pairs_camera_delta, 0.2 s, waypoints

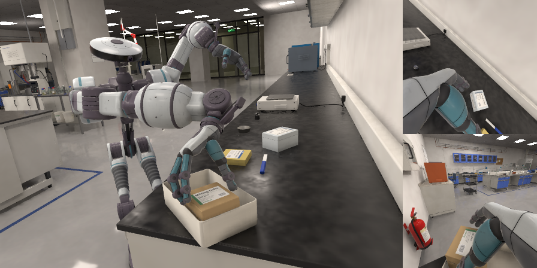R 18 132 629, 27 92 -28, -88 12 -47, 107, tips 21 -5 154, 30 122 155, 6 122 154. L 165 -300 1235, 16 79 -59, -85 -19 -49, 119, tips 21 13 152, 30 -130 154, 6 -130 154. Camera 1260, -9 -96 -28

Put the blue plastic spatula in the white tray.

R: position x=+8 y=-23 z=+4 rotation rx=-0.5 ry=-5.2 rz=+0.1 grip=+1 thumb thumb_x=+0 thumb_y=+0 thumb_z=+0 index index_x=+0 index_y=+0 index_z=+0 middle middle_x=+0 middle_y=+0 middle_z=+0 | L: position x=+0 y=+0 z=+1
